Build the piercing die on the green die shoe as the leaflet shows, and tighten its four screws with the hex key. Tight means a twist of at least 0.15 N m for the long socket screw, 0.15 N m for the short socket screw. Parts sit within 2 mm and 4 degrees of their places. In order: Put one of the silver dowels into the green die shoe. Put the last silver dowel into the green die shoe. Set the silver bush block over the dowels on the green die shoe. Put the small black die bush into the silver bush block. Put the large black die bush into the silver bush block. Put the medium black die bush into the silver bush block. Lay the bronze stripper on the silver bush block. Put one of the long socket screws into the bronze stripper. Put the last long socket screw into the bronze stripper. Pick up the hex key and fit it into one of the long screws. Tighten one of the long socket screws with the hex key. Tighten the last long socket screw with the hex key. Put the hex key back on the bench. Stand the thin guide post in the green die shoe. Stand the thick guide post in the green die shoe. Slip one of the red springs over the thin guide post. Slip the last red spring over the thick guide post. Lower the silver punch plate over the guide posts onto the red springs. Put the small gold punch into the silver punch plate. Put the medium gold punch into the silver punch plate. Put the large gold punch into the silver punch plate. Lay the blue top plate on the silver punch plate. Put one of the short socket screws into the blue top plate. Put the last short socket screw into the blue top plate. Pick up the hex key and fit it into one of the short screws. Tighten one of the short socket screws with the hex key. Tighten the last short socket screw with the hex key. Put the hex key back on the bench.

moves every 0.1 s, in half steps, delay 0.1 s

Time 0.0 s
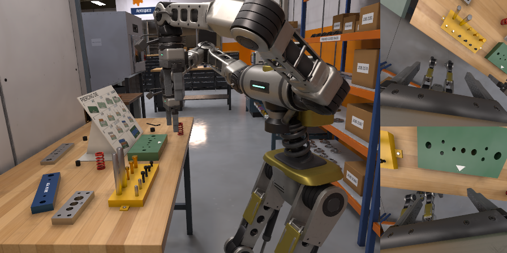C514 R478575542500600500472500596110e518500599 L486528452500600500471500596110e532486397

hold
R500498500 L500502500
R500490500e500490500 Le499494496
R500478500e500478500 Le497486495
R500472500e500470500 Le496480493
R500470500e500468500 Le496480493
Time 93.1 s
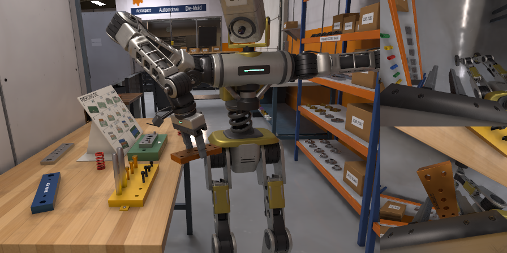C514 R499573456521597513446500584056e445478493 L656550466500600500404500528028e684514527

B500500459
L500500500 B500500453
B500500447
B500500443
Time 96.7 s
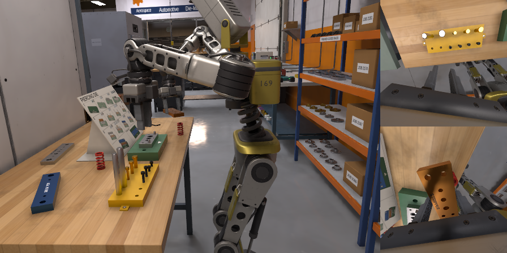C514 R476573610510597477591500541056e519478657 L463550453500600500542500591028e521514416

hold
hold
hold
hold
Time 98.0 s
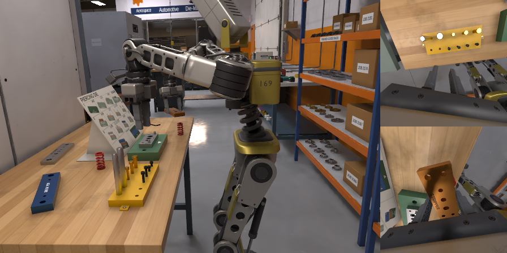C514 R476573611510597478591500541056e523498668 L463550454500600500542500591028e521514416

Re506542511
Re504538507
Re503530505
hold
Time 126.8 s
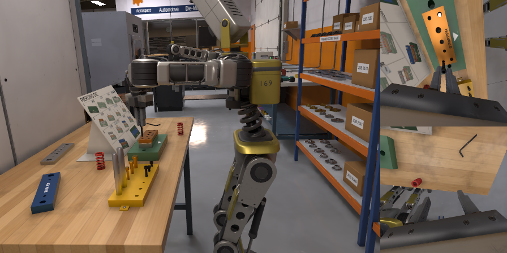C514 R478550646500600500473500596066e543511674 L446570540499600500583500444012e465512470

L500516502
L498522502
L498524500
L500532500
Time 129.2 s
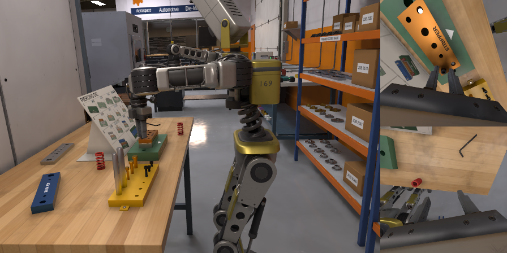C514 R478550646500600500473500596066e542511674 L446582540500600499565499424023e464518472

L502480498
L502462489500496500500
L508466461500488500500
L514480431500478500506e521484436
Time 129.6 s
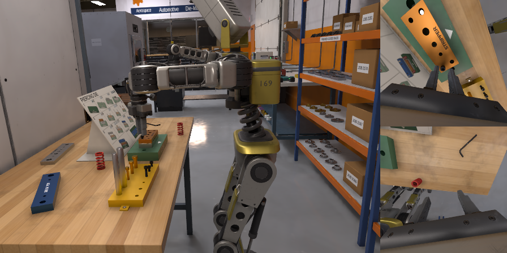C514 R478550646500600500473500596066e542511674 L446577538500600499567499426023e466515468

L517496408500470500500e532490415
L519506400500466500500e543498407
L520512397500466500500e551506407
L520512397500466500500e558506411
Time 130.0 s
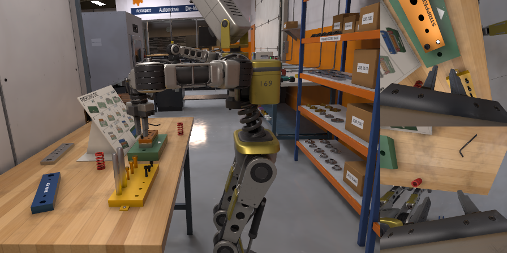C514 R478550646500600500473500596066e542511674 L450577518500600499582500443029e474515448

L520512397500466500500e565504416
L520512397500466498500e571506421
L518510398500466498500e575508430
L518512398500466500500e582504437
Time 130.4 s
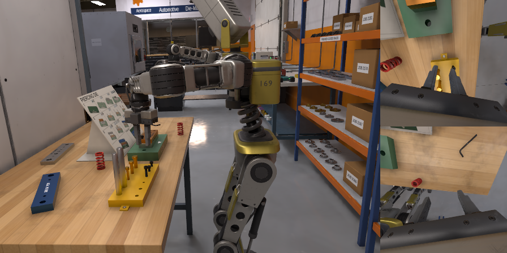C514 R478550646500600500473500596066e543511674 L454579496500600500594500466029e490516431

L518512404498468500500
L516508417498472500500
L512506436500478500500
L509504455500484500500
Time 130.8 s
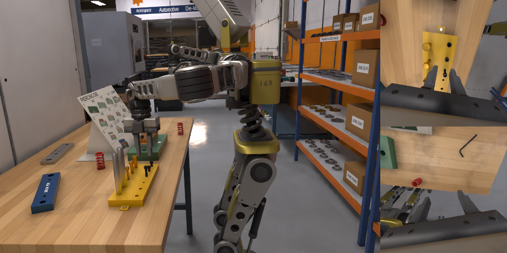C514 R478550645500600500473500596066e543511674 L458581476500600500599500488029e505517421

L505502476
L502502491
hold
hold
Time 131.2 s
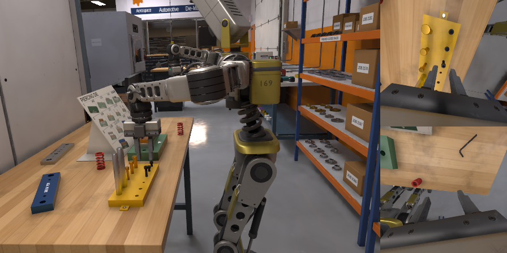C514 R478550646500600500473500596066e543511674 L459582472500600500600500493029e508517420

L498516500
L498530500
L500534500
L500528500
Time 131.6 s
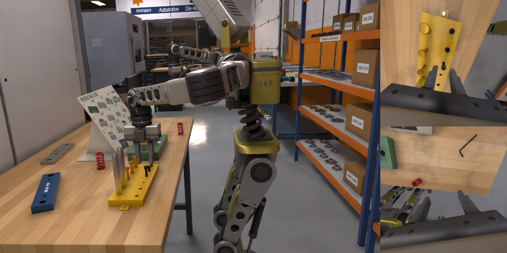C514 R478550646500600500473500596066e542511674 L458587472500600500600500492029e507518420

L500518502
hold
hold
L500500500500500500471
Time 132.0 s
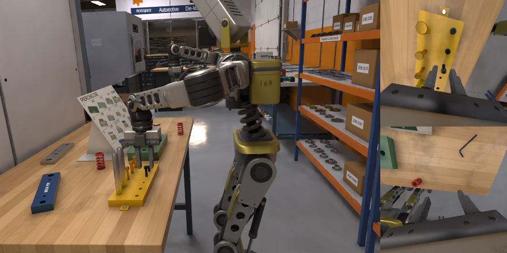C514 R478550646500600500473500596066e542511674 L459589472500600500600500493029e506519421

hold
hold
hold
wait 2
L500482500
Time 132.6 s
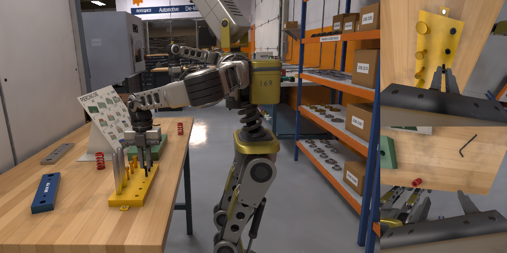C514 R478550646500600500473500596066e542511674 L459589472500600500600500493011e506519421

L500462500
L500444508
L497440523
L494448555
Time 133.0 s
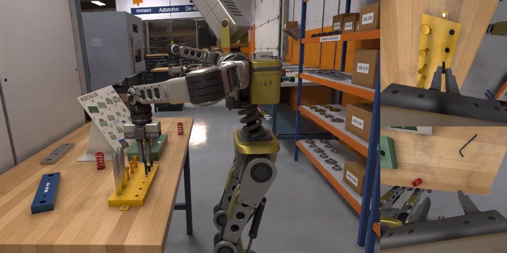C514 R478550645500600500473499596066e542511674 L459580473500600500600500493011e506517421

L491462582e434480537
L489474597
L488480603
L490484605
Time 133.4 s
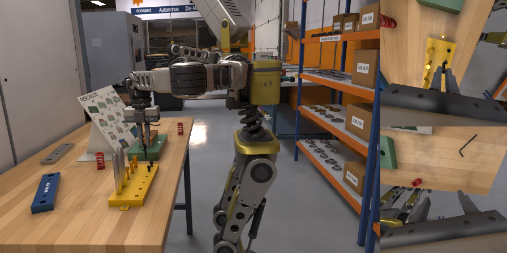C514 R478550646500600500473499596066e542512674 L456572491500600499600500492011e490513431

L490484603
L488484603e433484576
L488484603
L490484603
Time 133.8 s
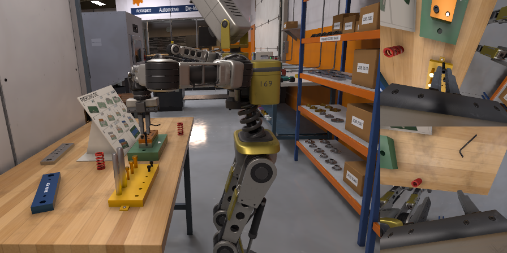C514 R478550645500600501473499596066e542511674 L454569514500600499600500493011e475510448

L490482603
L488482603
L488484603e468484595
L490484603
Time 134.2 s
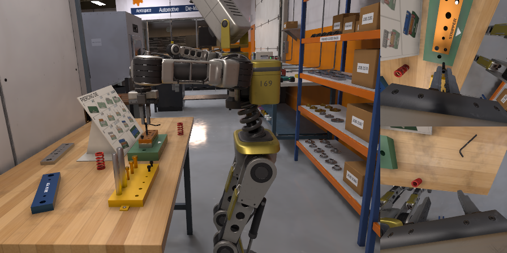C514 R478550645500600501473499596066e542511674 L452565536500600499600500493011e466508469

L488482603
L488484603
L489488599
L492508586
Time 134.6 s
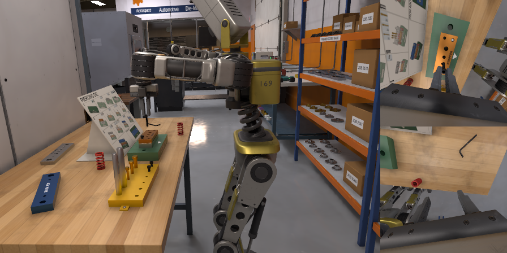C514 R478550646500600501473499596066e542511674 L449562558500600499600500493011e463507491

L492530567
L494540538
L497538515
L498524502e500508500
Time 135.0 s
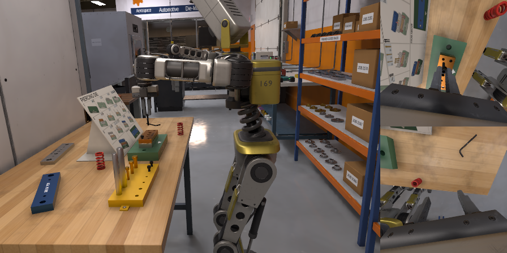C514 R478550646500600500473499596066e542511674 L448568571500600499600500492011e464511500

Le500496500
L500500498
hold
L500502500
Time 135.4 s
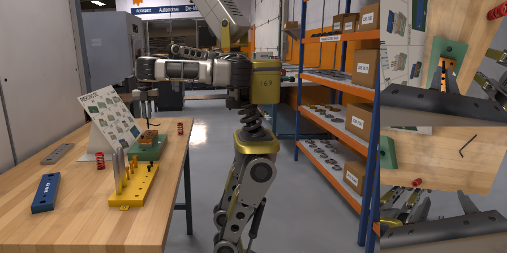C514 R478550646500600500473500596066e543511674 L448570571500600500600500492011e464511500

L500508500
L500518500500500502500
L500522498
L500524498
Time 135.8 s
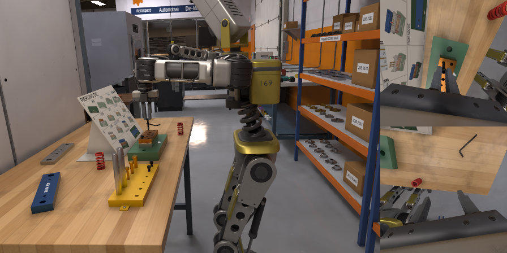C514 R478550646500600500473500596066e543511674 L448572571499600500600501492011e464513500

L500532500
L500540500
L500538500
L500528500
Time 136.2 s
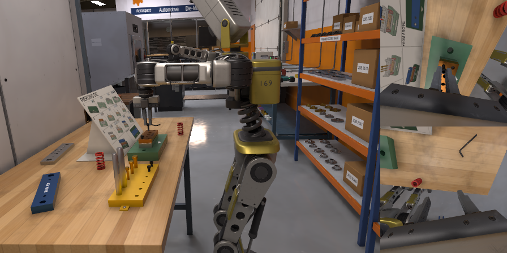C514 R478550646500600500473500596066e543511674 L448580570499600500600501493011e463517500

L500516500
L502506500
L502504500500506500500
L502504500500512500500
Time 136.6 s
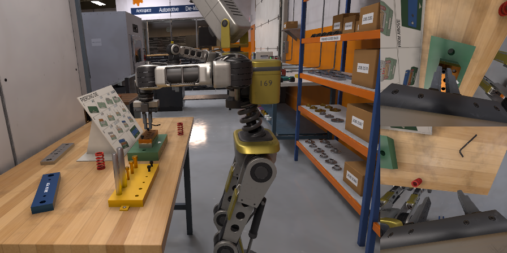C514 R478550645500600500473499596066e543511674 L448582570499600500600501492011e464518501

L502504500500518500500
L502504500500522500500
L502504500500522500500
L502504500500520500500
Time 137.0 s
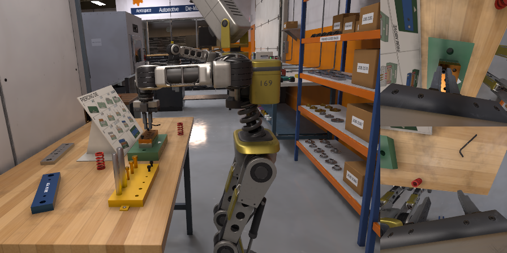C514 R478550645500600500473500596066e543511674 L448582570499600500598501479011e464518500

L502504500500518500500
L502504500500514500500
hold
hold
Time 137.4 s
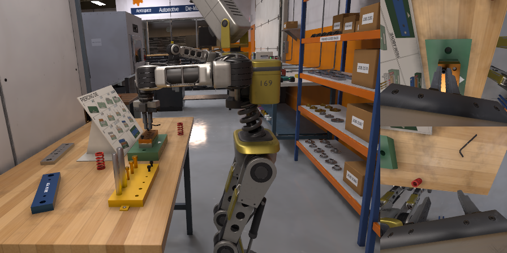C514 R478550646500600500473500596066e543511674 L448582570499600500595501468011e463518500

R491516506503496495460 L502504500500502500512
R478532513506490490460 L502500500
R468548521509484484463 L502480498e498484498
R461558527510482481500e442470488 L500456490500496500500e497470488
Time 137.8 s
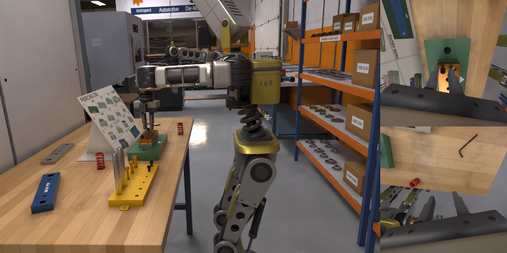C514 R475554647505600503468498595020e537509673 L448582570499600500594501467023e463517500

R455568530512480479500e429470483 L504452460500484500500e497468460
R452570531514478479500e419476475 L509460428500474498500e494472428
R450572534514476479500e412494470 L512468405500466498500
R448572534514476479500e411512466 L514474397500462500500
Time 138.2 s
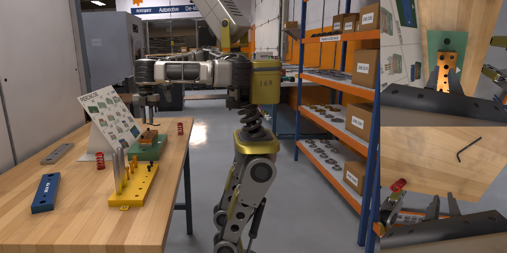C514 R465569654520597514454497589020e520504668 L449573560499600500598501480023e463511486

R450574534514478479500 L514476395500462500500
R450572534514478479500 L513478393500462498500
R454564531512478481500 L515478390500460498500
R459556527513480483500 L515478390500460498500
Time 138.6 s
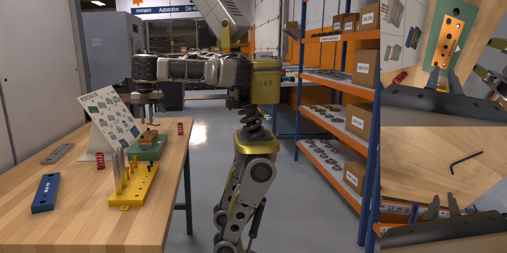C514 R454585661532591527439498579020e501510658 L452567537499600500600501509023e468508463

R468544521509486486500e453542461 L515476392500460498500
R477532515506490490500 L513478393500460498500
R488518509 L513478393498462498500e563490412
R495504503502498500500 L515478392498462498500e570492417
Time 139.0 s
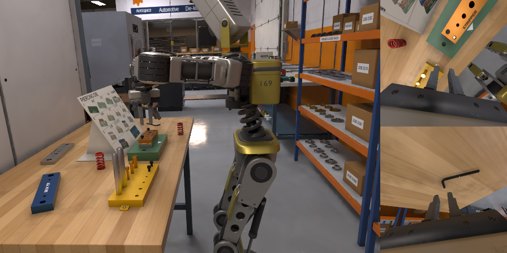C514 R448593666538585536432500573020e493517652 L455563514499600501593500538023e479507442

L515476392500460500500e577500422
L513476393500460500500e582506427
L513478393500462498500e582512437
L514478395500462498500e583512447
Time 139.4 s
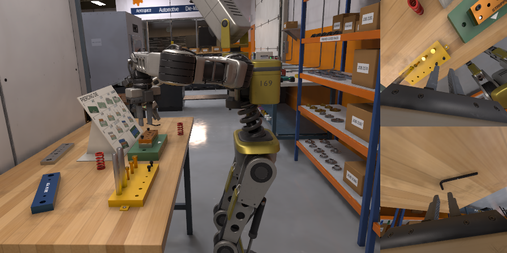C514 R448593666538585536431500573020e493517651 L458557490499600500578500563023e497508426

L514478395498462498500
L514478395498462500500
L511480401500464500500
L511482410500468498500
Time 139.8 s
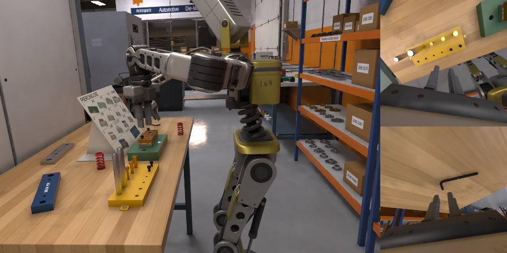C514 R448593666538585536431500573020e493517652 L461553468499600500557500582023e515512418

L509486428498474498500
L505490450498482500500
L503494475
hold
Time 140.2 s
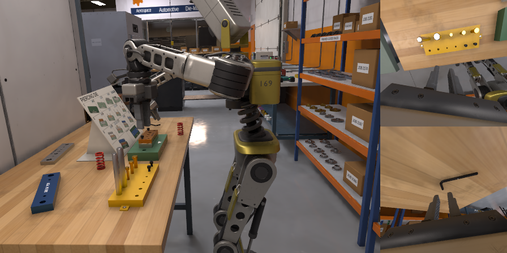C514 R448593666538585536431500573020e493517652 L463550454500600500542500591023e522514416

hold
hold
L500500500500498500500
R500502500
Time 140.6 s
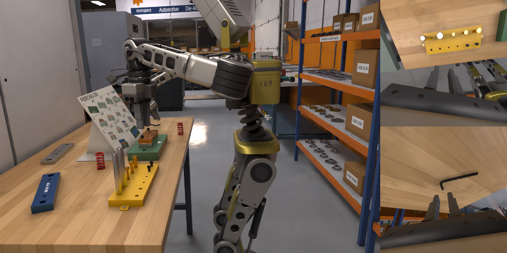C514 R448593666538585536431500573020e493517652 L463550454500600500542500591023e521514416

R500514500
R500526500
R500530500
R500524500
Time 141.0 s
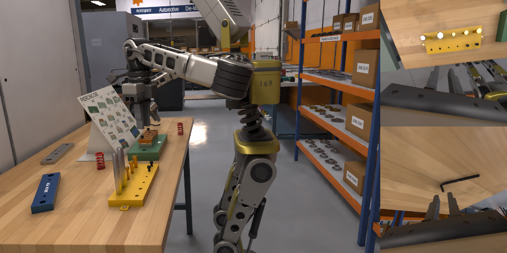C514 R448597666538585536431500573020e492519651 L463550454500600500541500591023e522514416

R502520500
R500518500
R500512500
hold
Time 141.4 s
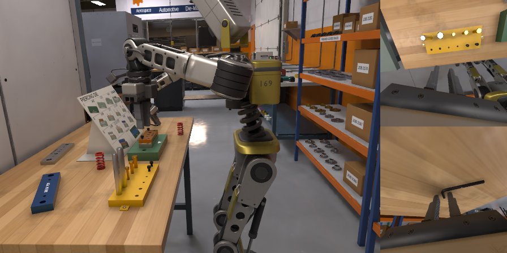C514 R448601666538585536431500573020e491521650 L463550454500600500541500591023e522514416

hold
R500500500500498500480
hold
R500500500500500500500
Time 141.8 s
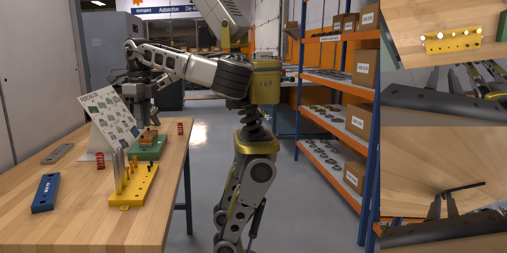C514 R448601666537585537431499572006e492521650 L463550454500600500541500591023e522514416

hold
hold
hold
R500480500
R500454498
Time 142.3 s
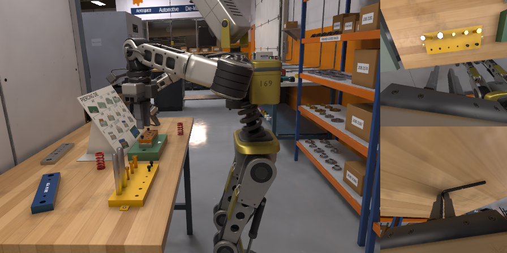C514 R448600666538585536431500572006e492521650 L463550454500600500541500591023e522514416

R499428494498500502500
R500416484495500505500e521448520
R501422457488500511500
R500438426483502518500
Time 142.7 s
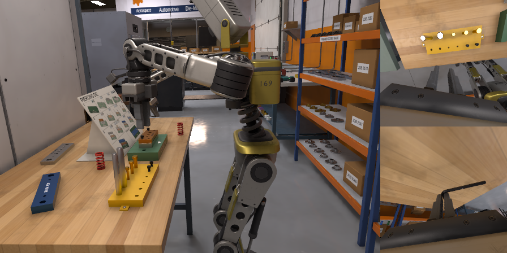C514 R448584661533588533431499572006e497511655 L463550454500600500541500591023e521513416

R498464408478502523500
R498484400475500526500
R498494396473500526500
R497496394473502526500e521494514
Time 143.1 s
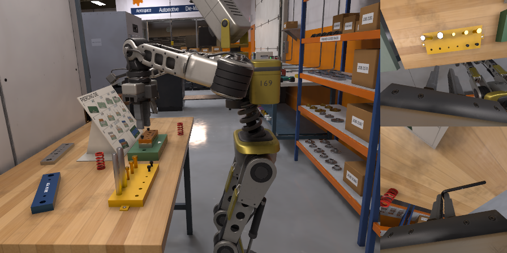C514 R448578640516597517431498572006e503508660 L463550454500600500541500591023e522513416

R499496394473502526500
R498494396473500528500
R498494396473500528500
R498494396473500526500
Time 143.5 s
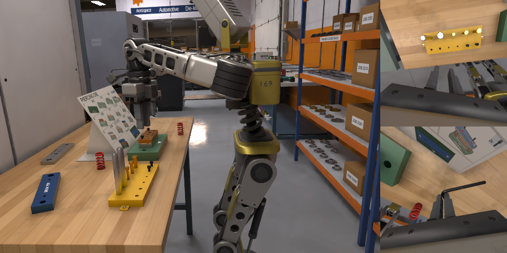C514 R447577618495600498432498573006e506509662 L463550454500600500541500591023e521514416

R497492394473500526500e503504503
R497492394473500528500e495500497
R498492396473500528500
R498492396473500526500
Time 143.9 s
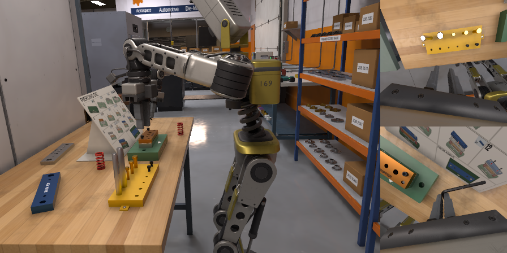C514 R447575595475595480432498574006e505509661 L463550454500600500541500591023e521514416

R498490396473500526500
R498488396473500528500
R499488396473500528500
R499488396473500528500e463528471
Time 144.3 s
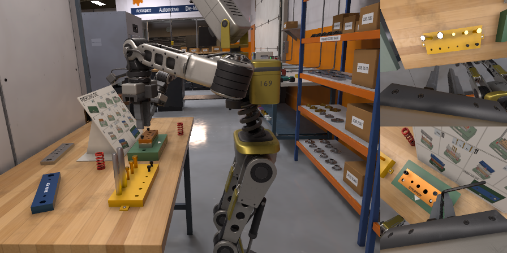C514 R447573572457582462433499574006e500514658 L463550454500600500541500591023e521514416

R500488398473500528500e460538466 Le502500500
R498486400473500528500e460550460
R498488406477500526500
R500488416478500523500
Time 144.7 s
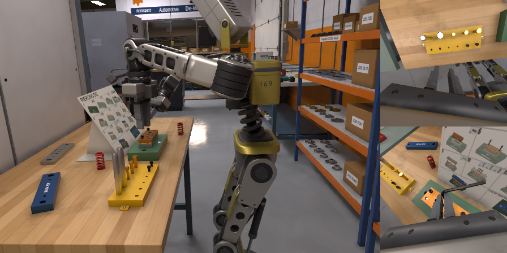C514 R446570551443564449433499574006e491523649 L463550454500600500541500591023e521514416

R500490434483502518500
R500492455488500513500
R501496477493500508500
R501500494
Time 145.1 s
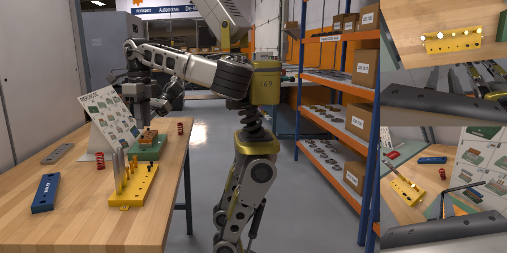C514 R447568540436553444433499575006e487532643 L463550454500600500541500591023e521514416

hold
hold
R498506500
R498514500
R500518500498502498500
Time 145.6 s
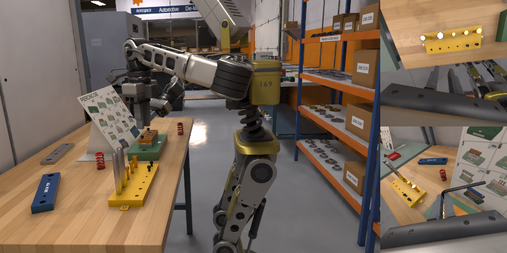C514 R446569540436552444433499575006e488533643 L463550454500600500541500591023e521514416

R500516502
R500516502
R500516500500502500500
R500516500
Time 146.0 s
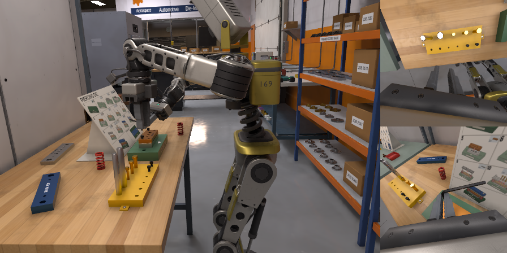C514 R446573541436552444434501575006e489536643 L463550454500600500541500591023e521514416

R500514500
R500516500500502498500
R500516500
R498510500
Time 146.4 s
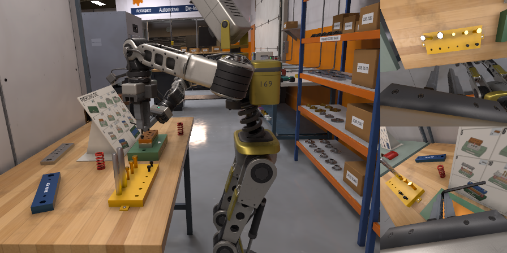C514 R447576540436553444435502576006e489539642 L463550454500600500541500591023e521514416

R498506500e500498498
R498504498e498494498
R500502498
hold
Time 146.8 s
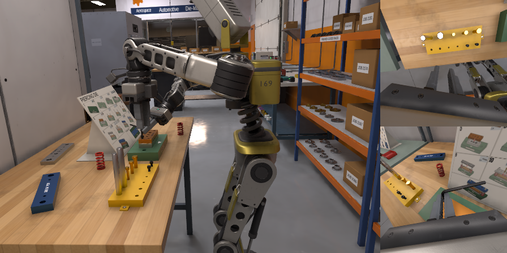C514 R446577540436553444435501576006e489538642 L463550454500600500541500591023e522513416

R502502498
R502502500
hold
R500502502 L500500500
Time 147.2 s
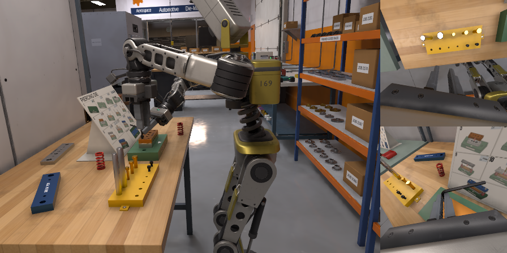C514 R446578540435553445435501576006e489539642 L463550454500600500541500591023e522513416

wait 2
R498500500
hold
R500502500
R500504500
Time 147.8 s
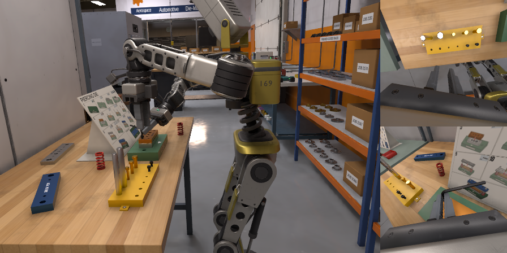C514 R446578540436553444435502576006e489539642 L463550454500600500541500591023e522513416

R500504500
hold
R500502500
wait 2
R500502500500500500512
